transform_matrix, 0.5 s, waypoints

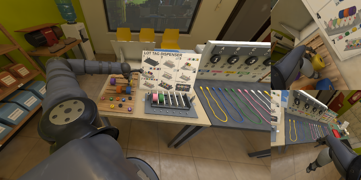R 532 -256 365, 0 0 -100, 100 0 0, 96, tips 15 -12 123, 21 106 124, 4 106 125, -13 107 122, -28 104 102. L 478 505 49, 0 0 -100, -72 -69 0, 45, tips 8 -5 124, 21 -90 126, 5 -40 64, -10 -38 59, -21 -38 54. Base. Head 46 45. Camera 107 58 543, 49 50 -71, 72 -70 0
right matrix: 0.001 1.000 -0.001 0.532 1.000 -0.001 0.001 -0.256 0.001 -0.001 -1.000 0.365; gripper: 0.096; thumb: 0.015 -0.012 0.123; index: 0.021 0.106 0.124; middle: 0.004 0.106 0.125; ring: -0.013 0.107 0.122; little: -0.028 0.104 0.102
left matrix: 0.690 -0.724 0.003 0.478 -0.724 -0.690 -0.002 0.505 0.003 -0.001 -1.000 0.049; gripper: 0.045; thumb: 0.008 -0.005 0.124; index: 0.021 -0.090 0.126; middle: 0.005 -0.040 0.064; ring: -0.010 -0.038 0.059; little: -0.021 -0.038 0.054
base: 0.000 0.000 0.000
head: 0.802 0.794

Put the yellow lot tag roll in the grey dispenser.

left matrix: 0.689 -0.724 0.001 0.477 -0.724 -0.689 -0.001 0.505 0.001 0.000 -1.000 0.044; gripper: 0.025; thumb: 0.011 -0.022 0.124; index: 0.021 -0.078 0.126; middle: 0.006 -0.041 0.064; ring: -0.010 -0.038 0.058; little: -0.020 -0.039 0.054
head: 0.799 0.794
